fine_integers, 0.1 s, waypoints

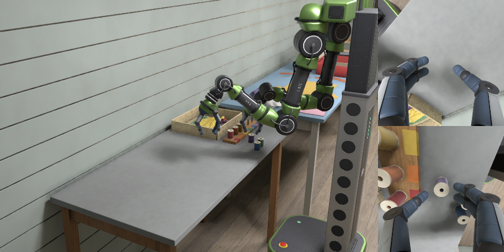R 395 79 69, 0 0 -100, -98 -22 0, 46, tips 0 -32 146, 12 31 146, -12 31 146. L 447 465 183, 0 1 -100, 67 74 0, 45, tips 0 32 145, 12 -31 147, -12 -30 147. Base. Camera -466 2096 897, 50 -80 -35, -85 -53 -1
39462,7882,6918,24492,-19669,52,4560,0,-3215,14560,1151,3056,14642,-1152,3055,14626,44658,46550,18265,-11254,-29316,-91,4527,0,3171,14520,1151,-3087,14692,-1152,-3044,14670,0,0,0

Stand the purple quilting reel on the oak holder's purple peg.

39380,7833,4293,24364,-19882,-25,4662,0,-3192,14548,1151,3026,14651,-1151,3065,14620,44721,46497,18298,-11319,-29334,26,4525,0,3239,14472,1151,-3131,14642,-1152,-3038,14675,0,-58,-2
